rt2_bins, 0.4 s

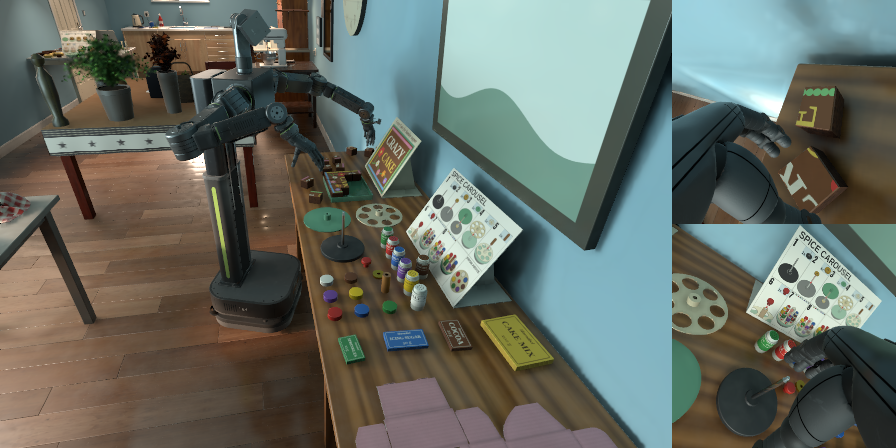R 392 -378 289, 0 0 -100, 100 0 0, 81, tips 13 -10 103, 18 89 104, 3 90 105, -11 90 102, -24 88 86. L 549 493 70, -6 -25 -97, -25 -94 25, 60, tips 12 -3 105, 20 -76 106, 5 -75 105, -8 -34 55, -18 -33 50. Base. Camera 671 -1563 806, -12 84 -53, 99 16 2

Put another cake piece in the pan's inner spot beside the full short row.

0 128 128 128 128 128 128 0 128 128 128 128 128 128 128 128 128 128 128 128 128 128 128 128 128 115 128 128 125 66 128 128 128 128 128 128 128 128 128 128 128 128 128 128 128 128 128 128
